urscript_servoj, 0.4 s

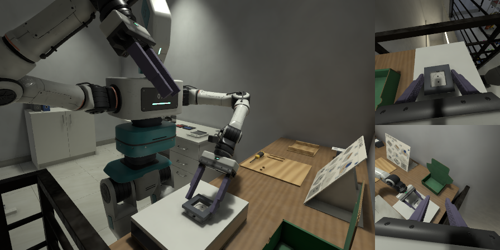R joints 108 62 -59 108 -80 94 21, 472 -244 1276, 55 32 -77, 50 -87 0, 50. L joints 91 22 -110 93 -70 34 -30, 460 -87 913, 2 -64 -77, -100 -3 0, 88. Torso joints 390. Base. Camera 784 -521 1296, -66 72 -23, 73 68 4
servoj([1.8935, 1.0838, -1.0363, 1.8795, -1.3877, 1.6410, 0.3741]) # right
rq_move(154) # right
servoj([1.5830, 0.3847, -1.9136, 1.6262, -1.2275, 0.5869, -0.5287]) # left
rq_move(79) # left
set_torso([0.390])
set_base([0.000, 0.000, 0.0000])

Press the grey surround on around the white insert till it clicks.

servoj([1.5729, 0.3826, -1.9171, 1.6202, -1.2318, 0.5813, -0.5342]) # left
rq_move(99) # left
set_base([0.000, 0.000, -0.0002])
